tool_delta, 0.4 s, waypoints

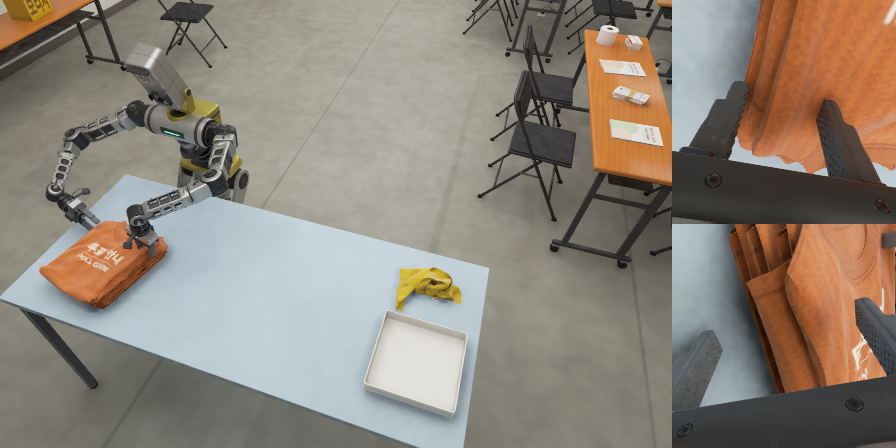R -975 1368 1289, 75 52 -41, 46 -85 -25, 100. L -722 1347 1148, -16 98 8, -86 -18 47, 53. Base. Camera 1430, 1 72 69, 100 -1 0

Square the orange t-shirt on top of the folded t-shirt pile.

R500515523498500500500 L500500505500500500500 B500500500
